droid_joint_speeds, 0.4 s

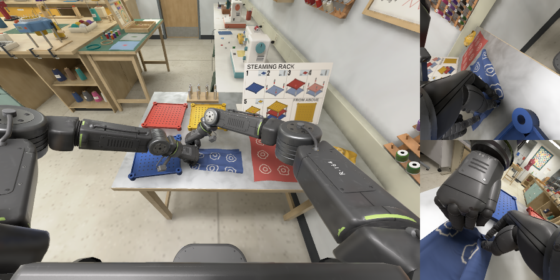R joints 74 7 -97 57 116 -52 -49, 526 78 13, -16 0 -99, 5 100 -1, 0, tips 14 29 104, 15 43 105, 5 38 53, -9 36 47, -18 35 43. L joints 92 40 -125 107 89 -19 -28, 461 76 14, 18 0 -98, -6 100 -1, 0, tips 10 -32 105, 20 -41 105, 5 -38 53, -8 -36 47, -18 -35 43. Torso joints 700. Base. Head 0 50. Camera 130 1 566, 64 0 -77, 0 -100 0

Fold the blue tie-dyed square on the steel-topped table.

[0.05, 0.05, 0.00, 0.11, -0.03, 0.01, 0.08, 1.00, 0.000, 0.000, 0.000, 0.000, 0.000, 0.000, 0.000, 0.000, 0.000, 0.000, 0.000, 0.000, 0.000, 0.000, 0.000, 0.05, 0.03, 0.03, 0.05, 0.05, -0.05, -0.03, 1.00, 0.000, 0.000, 0.000, 0.000, 0.000, 0.000, 0.000, 0.000, 0.000, 0.000, 0.000, 0.000, 0.000, 0.000, 0.000, 0.001, 0.000, 0.000, 0.000, 0.00, 0.00]
